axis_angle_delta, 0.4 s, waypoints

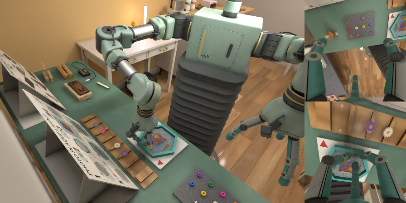R 502 -142 57, 0 0 -100, -61 -80 0, 21, tips 0 -19 147, 16 9 146, -16 9 147. L 555 212 290, 0 0 -100, 0 -100 0, 142, tips 0 82 147, 71 -41 147, -71 -41 147. Base. Camera 948 60 654, -72 -29 -63, -43 90 8

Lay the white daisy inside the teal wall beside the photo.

right position: 4.4 -9.0 0.2; rotation: 0.00 0.00 1.00 43.5; gripper: 2.2; thumb: 0.0 0.0 0.0; index: 0.0 0.0 0.0; middle: 0.0 0.0 0.0
left position: 0.0 -0.1 0.0
base: 0.0 0.0 0.0
